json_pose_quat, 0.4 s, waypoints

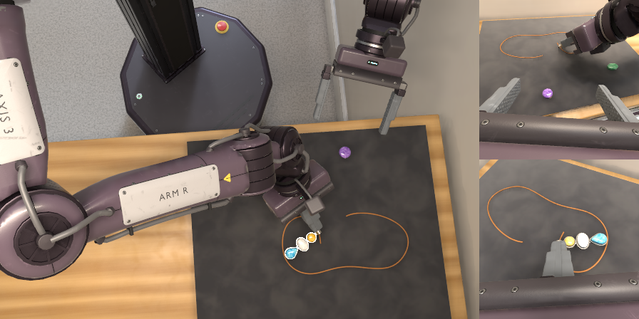R 545 -114 41, 70 -8 -71, -11 -99 0, 0. L 446 52 104, 50 -70 -52, -81 -58 0, 110. Base. Camera 433 -218 840, -9 10 -99, 67 74 2
{"right": {"position": [0.545, -0.114, 0.041], "rotation": [0.022, 0.923, -0.048, 0.382], "gripper": 0.000}, "left": {"position": [0.446, 0.052, 0.104], "rotation": [0.226, 0.774, -0.398, 0.437], "gripper": 0.110}, "base": [0.000, 0.000, 0.000]}

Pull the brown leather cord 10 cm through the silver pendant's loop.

{"right": {"position": [0.556, -0.117, 0.040], "rotation": [0.024, 0.943, -0.061, 0.326], "gripper": 0.015}}
